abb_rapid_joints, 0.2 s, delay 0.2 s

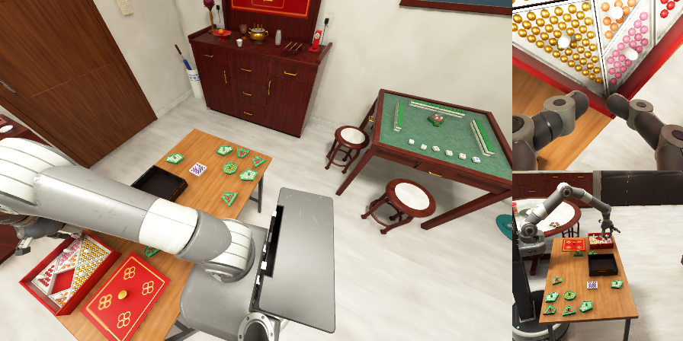R joints -5 45 2 81 -15 56 -32, 730 74 111, 11 4 -99, 92 38 11, 17, tips 0 -21 176, 30 125 157, 0 19 178, -30 125 157. Torso joints 751. Base. Head -76 53. Camera -41 85 812, 15 -58 -80, -97 -25 0
MoveAbsJ [-4.6,44.9,1.7,80.7,-14.6,56.1,-31.6], vmax, fine, tool0;
g_MoveTo 16.8;
Set_thumb [0.0,-21.2,175.6];
Set_index [30.3,124.6,156.9];
Set_middle [0.0,18.9,178.1];
Set_ring [-30.3,124.6,156.8];
Set_torso [751.1];
Set_base [0.0,0.0,0.0];
Set_head [-75.7,53.2];

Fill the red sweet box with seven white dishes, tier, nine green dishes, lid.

MoveAbsJ [2.2,37.7,2.2,91.3,-12.9,52.4,-36.9], vmax, fine, tool0;
g_MoveTo 20.4;
Set_thumb [0.0,-23.2,175.6];
Set_index [30.3,124.2,157.2];
Set_middle [0.0,20.9,178.1];
Set_ring [-30.3,124.3,157.2];
